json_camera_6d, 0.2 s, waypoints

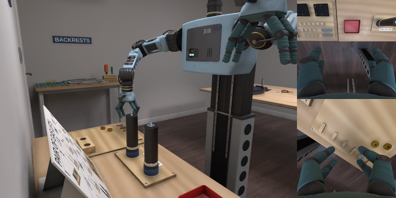R -111 89 1067, 1 98 21, -94 -6 33, 53, tips 18 -34 131, 19 35 131, -19 34 131, -19 -34 131. L 242 -92 439, 1 98 21, -51 -18 84, 112, tips 19 66 131, 19 -66 131, -19 -66 131, -19 66 131. Base. Camera 416, 0 -98 -21
{"right": {"position": [-0.111, 0.089, 1.067], "rotation": [-0.332, 0.198, -0.922, -0.943, -0.062, 0.326], "gripper": 0.053, "thumb": [0.018, -0.034, 0.131], "index": [0.019, 0.035, 0.131], "middle": [-0.019, 0.034, 0.131], "ring": [-0.019, -0.034, 0.131]}, "left": {"position": [0.242, -0.092, 0.439], "rotation": [-0.859, 0.114, -0.499, -0.512, -0.180, 0.840], "gripper": 0.112, "thumb": [0.019, 0.066, 0.131], "index": [0.019, -0.066, 0.131], "middle": [-0.019, -0.066, 0.131], "ring": [-0.019, 0.066, 0.131]}, "base": [0.000, 0.000, 0.000]}

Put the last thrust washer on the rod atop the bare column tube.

{"right": {"position": [-0.130, 0.111, 1.131], "rotation": [-0.468, 0.187, -0.864, -0.884, -0.090, 0.459], "gripper": 0.053, "thumb": [0.018, -0.034, 0.131], "index": [0.019, 0.035, 0.131], "middle": [-0.019, 0.034, 0.131], "ring": [-0.019, -0.035, 0.131]}, "left": {"position": [0.242, -0.092, 0.438], "rotation": [-0.859, 0.113, -0.499, -0.512, -0.178, 0.840], "gripper": 0.112, "thumb": [0.019, 0.066, 0.131], "index": [0.019, -0.066, 0.131], "middle": [-0.019, -0.066, 0.131], "ring": [-0.019, 0.066, 0.131]}, "base": [0.000, 0.000, 0.000]}
